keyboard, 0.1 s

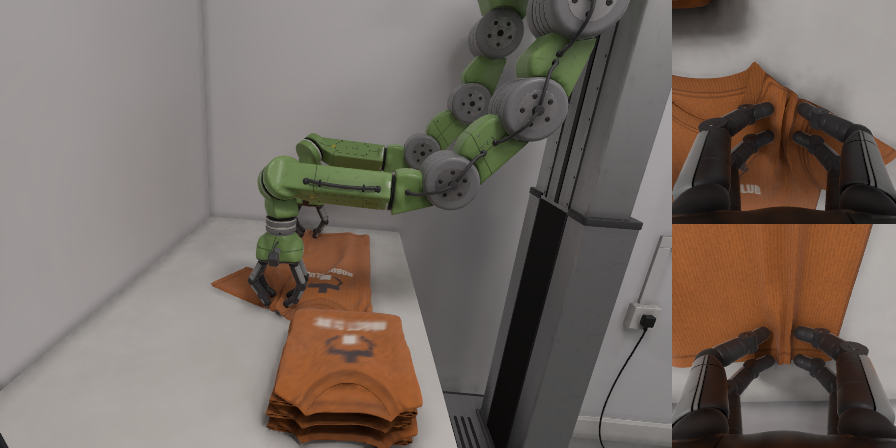R -58 420 1148, 0 100 0, -100 0 6, 25, tips 18 -22 144, 18 19 143, -18 19 143, -18 -19 143. L -91 421 740, 0 100 0, -100 0 6, 24, tips 19 22 144, 18 -19 143, -18 -19 143, -18 19 143. Base. Camera 435, 2 32 95, 100 -7 0

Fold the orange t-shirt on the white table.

R> d1 x25 thumb 0 2 0 index 0 -2 0 middle 0 -2 0 ring 0 2 0 L> d1 x24 thumb 0 -2 0 index 0 2 0 middle 0 2 0 ring 0 -2 0
